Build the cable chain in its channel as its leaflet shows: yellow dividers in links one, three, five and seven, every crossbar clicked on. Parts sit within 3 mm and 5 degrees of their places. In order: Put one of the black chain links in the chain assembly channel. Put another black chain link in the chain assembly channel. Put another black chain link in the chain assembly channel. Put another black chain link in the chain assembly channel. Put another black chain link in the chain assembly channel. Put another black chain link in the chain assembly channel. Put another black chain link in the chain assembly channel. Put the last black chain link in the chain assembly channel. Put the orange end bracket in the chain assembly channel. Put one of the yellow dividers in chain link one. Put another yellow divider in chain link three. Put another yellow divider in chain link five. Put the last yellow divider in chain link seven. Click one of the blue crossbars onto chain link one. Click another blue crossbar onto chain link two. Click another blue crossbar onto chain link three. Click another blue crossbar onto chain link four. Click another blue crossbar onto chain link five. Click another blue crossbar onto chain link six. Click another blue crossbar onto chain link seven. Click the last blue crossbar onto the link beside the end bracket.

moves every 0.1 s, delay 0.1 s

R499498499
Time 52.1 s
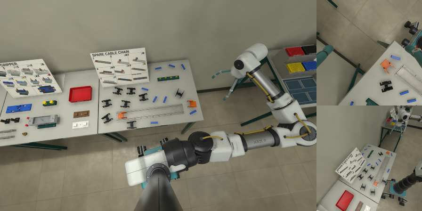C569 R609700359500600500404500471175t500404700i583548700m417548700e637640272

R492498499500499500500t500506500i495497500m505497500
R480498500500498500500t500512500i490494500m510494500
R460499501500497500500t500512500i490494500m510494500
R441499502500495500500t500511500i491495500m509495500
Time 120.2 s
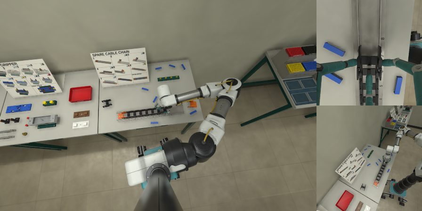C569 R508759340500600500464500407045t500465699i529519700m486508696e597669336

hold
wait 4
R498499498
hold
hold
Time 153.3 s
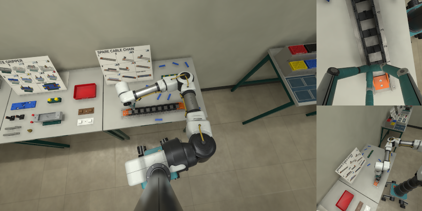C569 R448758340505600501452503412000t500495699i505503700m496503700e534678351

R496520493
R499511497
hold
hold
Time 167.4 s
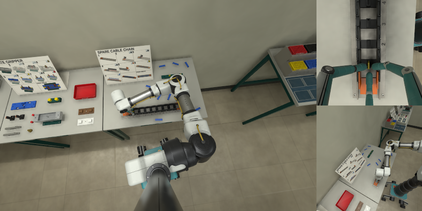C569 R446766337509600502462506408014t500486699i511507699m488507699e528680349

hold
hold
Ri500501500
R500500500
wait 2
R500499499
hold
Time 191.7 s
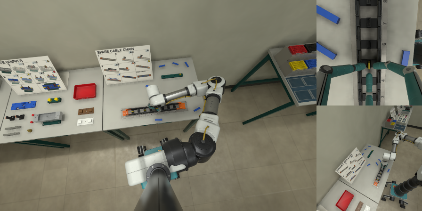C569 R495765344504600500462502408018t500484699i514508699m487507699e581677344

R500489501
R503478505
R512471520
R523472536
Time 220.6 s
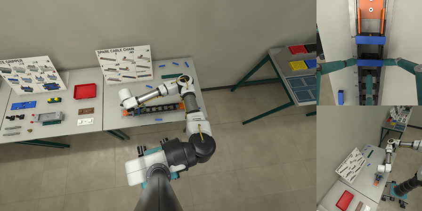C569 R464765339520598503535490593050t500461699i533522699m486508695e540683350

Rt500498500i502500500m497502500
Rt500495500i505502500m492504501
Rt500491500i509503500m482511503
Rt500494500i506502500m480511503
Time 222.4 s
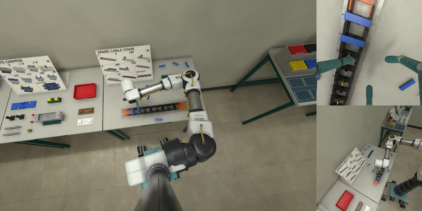C569 R469756361517598510497490599080t500454699i541523700m460523699e549671353

R524499583501460500500e526486500
R524501582501460500500e521487500
R522508575501463500500
R519516563501467500500
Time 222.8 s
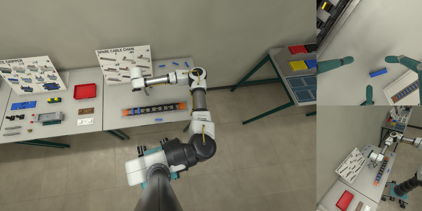C569 R476756387511598516456490589080t500454699i541523700m460523699e556667352

R513523542501476500500
R507526522501484500500
R502520508
hold
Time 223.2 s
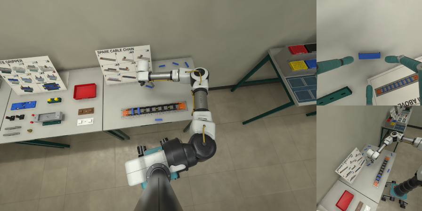C569 R480763401507598519434490575080t500454699i541523700m460523699e557670352

hold
R499500499501500500500
hold
hold
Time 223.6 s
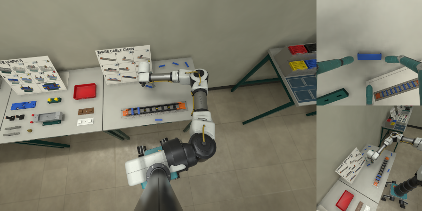C569 R480765402506598520433490573080t500454699i541523700m460523699e557671352

R499503499
R499508499
R499512499
R499513498
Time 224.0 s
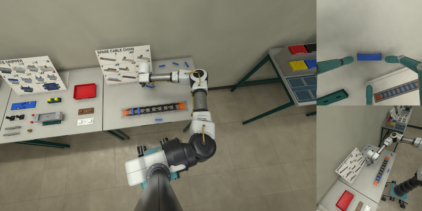C569 R480768402506598520433489573080t500454699i541523700m460523699e556672351

R500511498
R500507498t500503500i498499500m502498500
R500503499i497498500m503498500
Rt500507500i490495499m509494499
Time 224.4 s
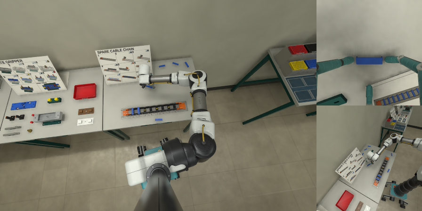C569 R480771402506598520433489573076t500456699i539522700m462522699e556674351

Rt500500501i499500500m501500500
Rt500506499i494496499m506497499
Rt500512498i488492498m512493498
Rt500516497i482489496m518489496
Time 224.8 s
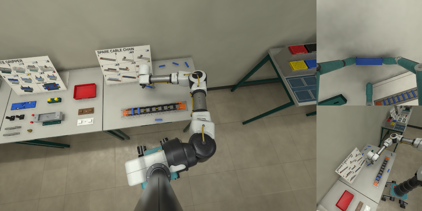C569 R480771402506598520433489573061t500461699i533521699m471517698e556674351

Rt500513498m513493498
Rt500515498i484483496m509495499
Rt500515498i486481497
Ri488480497
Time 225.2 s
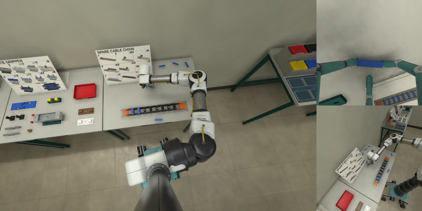C569 R480771402506598520433489573047t500464699i528523699m486508696e556674351

Ri488479496
R500496499
R500486499
R499474496500503500500e504486502
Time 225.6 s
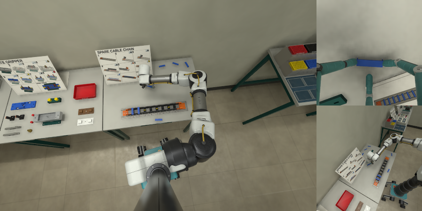C569 R480770402506598520433489573047t500463699i530523699m487508695e556674351

R497460484500513500500e504480503
R495452467500524500500e504478503
R493459445500533500500e502486502
R493473428499538500500i487479495e499496501
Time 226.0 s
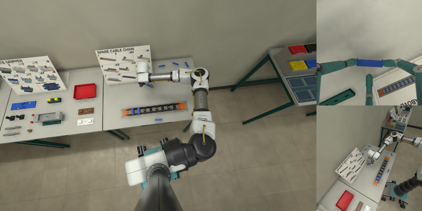C569 R479758394509598518449489585047t500463699i530523699m487508695e558668352

R492487418499540499500e496505500
R492494413499541499500e494511499
R492498412499542499500i488478495e490514499
R492499413500542500500e489517498
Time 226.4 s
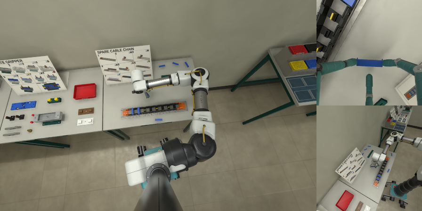C569 R477755368516598512490489599047t500463699i530522699m487508695e556670352

R493504419500539500500e488518498
R494509429500534500500
R495516449499526500500
R497521469499517500500
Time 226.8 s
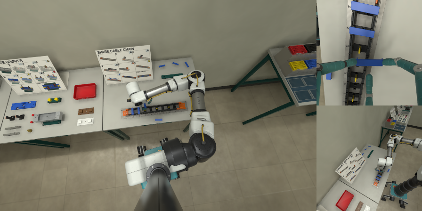C569 R476757344519598506527489596048t500463699i532521699m487508695e552676351

R498517486
R499511494499504500500
hold
hold
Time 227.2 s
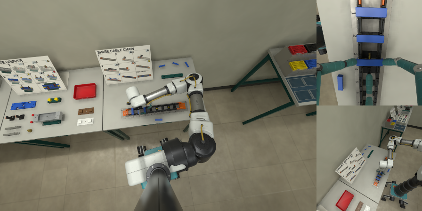C569 R476761341520598503535490593048t500463699i532521699m487508695e551679351

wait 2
R500501499
R499503499
R499506499500501500500
R499508499
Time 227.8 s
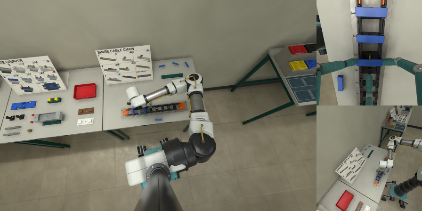C569 R476762341520598503535490593048t500463699i532521699m487508695e551680350

R499509499
R499508498
R499507498
R499505498
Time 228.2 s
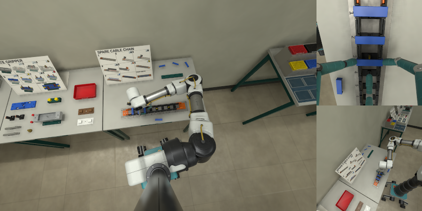C569 R476765341520598502536490593047t500463699i532521699m487508695e551681350

R500504499
hold
R500500499
R500498499
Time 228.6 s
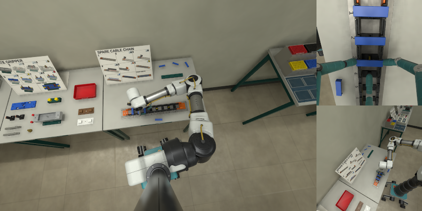C569 R475766341519598503536490593047t500463699i531521699m487508695e551682350

R499496499
R499495499
R499495498
hold
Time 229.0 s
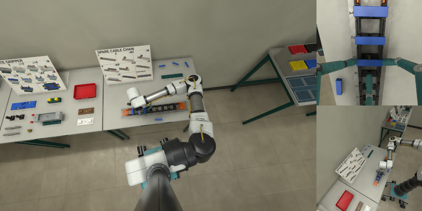C569 R476765341520598503536490593048t500463699i532521699m487508695e551681350

hold
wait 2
R500500499
R501502499t500511498i488487497
Rt500504499i496495499
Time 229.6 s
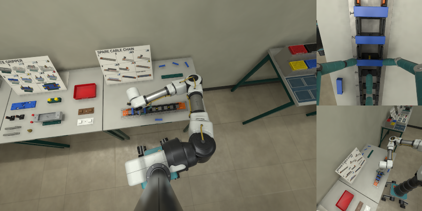C569 R476765341520598503536490593048t500463699i532521699m487508695e552681350

R501502499t500499500i501500500
Rt500499500m499501500
Rt500498500i502500500m498501500
Rt500498500i502500500m497502500
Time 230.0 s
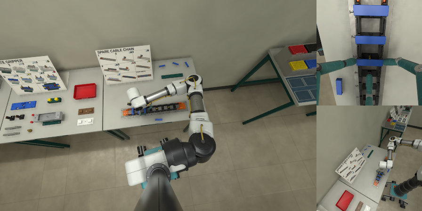C569 R476765341520598503536490593051t500461699i533522699m486508696e552682350

Rt500495500i505502500m492504501
Rt500490500i509504500m481511503
Rt500493500i507502500m479512503
Rt500499500i503500500m485509502
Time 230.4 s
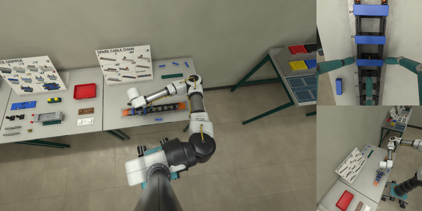C569 R476765341520598502536490593073t500452699i541525699m471517698e552682350

Ri499498500m493504501
Ri498498500
hold
R499498499m499501500
R500496499
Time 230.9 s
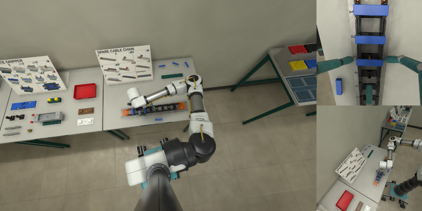C569 R476765341520598502536490593080t500453699i540523699m461523699e552682350

R502487499500502500500
R508477499500505500500
R527472499500512500500e530484500
R550473499500518499500e553484495
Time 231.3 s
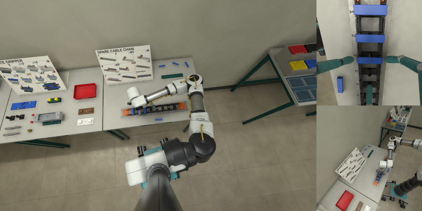C569 R478761341519598502539491592080t500453699i540523699m460523699e555679350

R570481499500523499500e573485488
R582489499500526499500e584488479
R587495498500527499500e589489470
R588497498500528499500e588488462
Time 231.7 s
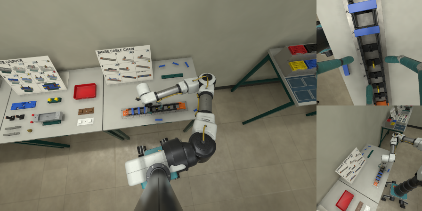C569 R499756341519598497560490580080t500453699i540523699m460523699e579675345

R588498498500528499500e587486454
R588499498500528499500e584483447
R588499498500528499500
R589499498500528499500
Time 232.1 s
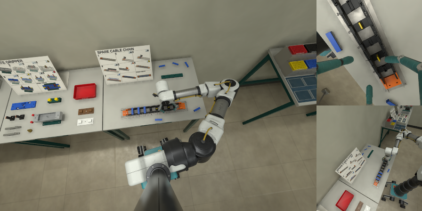C569 R526756341518598492581490558080t500453699i540523699m460523699e605670330

R588498498500528499500
R589498498500528499500
R588499498500528499500
R587501498500527499500
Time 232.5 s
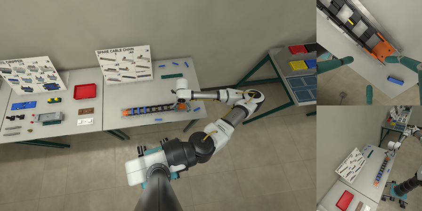C569 R553756341515598486595490531080t500453699i540523699m460523699e625663309

R579509498500525499500
R567516498500522499500
R546523498500516500500
R525526499500510500500
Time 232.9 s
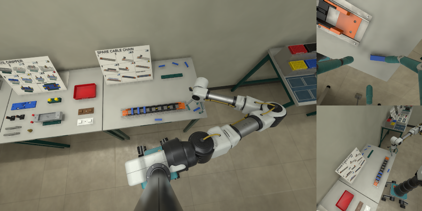C569 R577759340511598482599490505080t500453699i540523699m460523699e633657293

R510520499
R502511499501502499500
hold
R499500498
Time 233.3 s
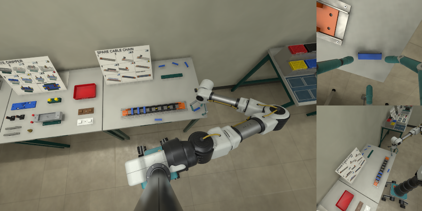C569 R581766340510598482599490498080t500453699i540523699m460523699e633658293

hold
R499499499500500500500
R499500499
R500504499
R500508499
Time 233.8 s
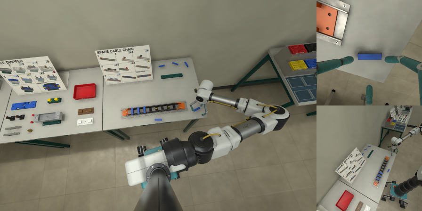C569 R581766340510598482599490498080t500453699i540523699m460523699e633658293

R500511499
R500512499
R499510499
R499507499t500503500i498499500m502498500
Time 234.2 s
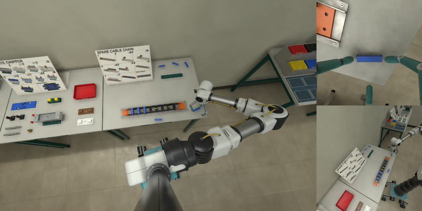C569 R581770340510598482599490498080t500453699i540523699m460523699e632659294

Ri497498500m503498500
Rt500507499i490495499m509494499
Rt500501500i499499500m501499500
Rt500506499i493496499m507496499
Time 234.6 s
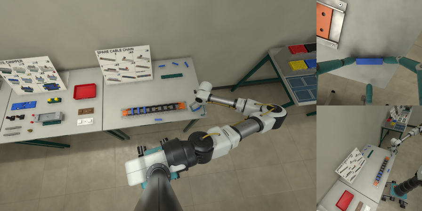C569 R581771340510598482599490498067t500459699i534520699m466519699e632659295

Rt500512499i488492498m512493498
Rt500515498i482490497m517490497
Ri485488496
Rt500516498i484482496m509495498
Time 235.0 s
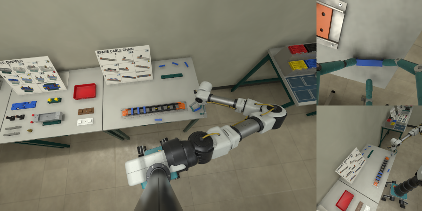C569 R581771340510598482599490498052t500463699i529523699m480511697e632659295

Ri487481496
Ri488480496
hold
R499497498
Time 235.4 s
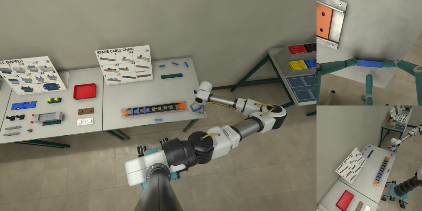C569 R581771340510598482599490498047t500463699i529523699m486508695e632659295

R499488498i488479496
R497476498500499500500
R487462499500492500500
R472454499500484500500
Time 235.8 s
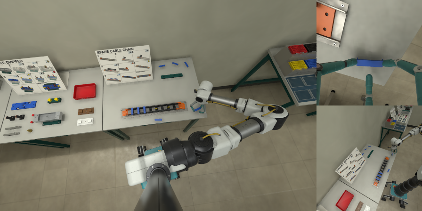C569 R581766340510598482599490500047t500463699i530522699m486508695e632658293

R451459500500477500500
R434471501500473500500e480513542
R422484501500472500500i487478495e470518556
R417492501500471499500
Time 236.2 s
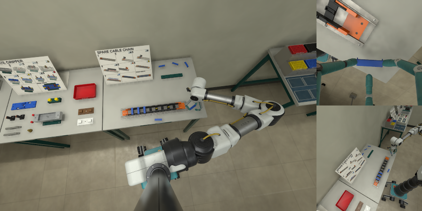C569 R563755341514598486596490526047t500463699i530522699m486508695e627661304

R415496500500471500500
R415498499500471500500
R415499499500471501500
R415499500500471501500e434518558
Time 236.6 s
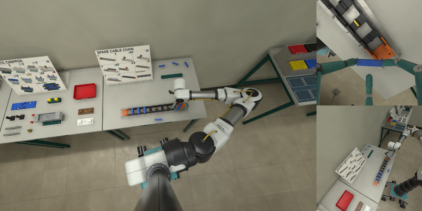C569 R538755341518598491583490555047t500463699i531521699m486508695e611669325

R415499500500471501500
R415498500500471500500i488479496
R415499500501471501500
R417500499501472501500
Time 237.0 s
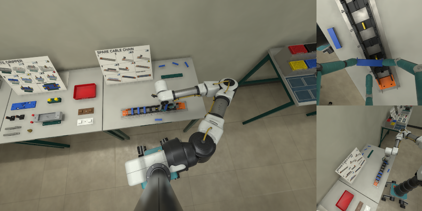C569 R512755342520598497562490578048t500463699i532521700m486508695e587674341

R424505499500474501500e429509527
R435509498500477501500
R455516499500483501500
R474520499501489501500
